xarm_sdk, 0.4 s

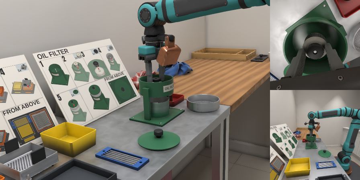R 541 -46 145, 0 0 -100, -35 -94 0, 43. Camera -23 837 401, 58 -77 -27, -81 -58 -6
arm.set_servo_cartesian([540.8, -45.7, 144.5, -179.8, -0.1, -20.7])
arm.set_gripper_position(333)

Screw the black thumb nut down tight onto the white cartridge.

arm.set_servo_cartesian([540.8, -45.7, 144.9, -179.8, 0.0, -19.6])
arm.set_gripper_position(0)
